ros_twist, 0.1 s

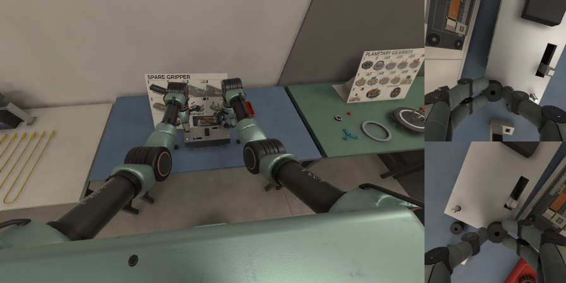R 632 -134 896, 0 0 -100, 86 52 0, 14, tips 0 -16 144, 12 16 146, -12 15 146. L 630 77 897, 1 0 -100, -98 -20 -1, 14, tips 0 15 144, 12 -16 145, -12 -16 145. Base. Camera 125 -7 1530, 54 -5 -84, -10 -100 0

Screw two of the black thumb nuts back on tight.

right_twist: {linear: {x: -0.003, y: 0.005, z: -0.001}, angular: {x: 0.06, y: -0.01, z: -2.11}}
right_gripper: {position: 0.000}
right_thumb: {thumb_x: 0.000, thumb_y: 0.000, thumb_z: 0.000}
right_index: {index_x: 0.000, index_y: 0.000, index_z: 0.000}
right_middle: {middle_x: 0.000, middle_y: 0.000, middle_z: 0.000}
left_twist: {linear: {x: 0.007, y: 0.015, z: 0.000}, angular: {x: 0.03, y: 0.04, z: -2.20}}
left_gripper: {position: 0.000}
left_thumb: {thumb_x: 0.000, thumb_y: 0.000, thumb_z: 0.000}
left_index: {index_x: 0.000, index_y: 0.000, index_z: 0.000}
left_middle: {middle_x: 0.000, middle_y: 0.000, middle_z: 0.000}
cmd_vel: {linear: {x: 0.000, y: 0.000}, angular: {z: 0.00}}
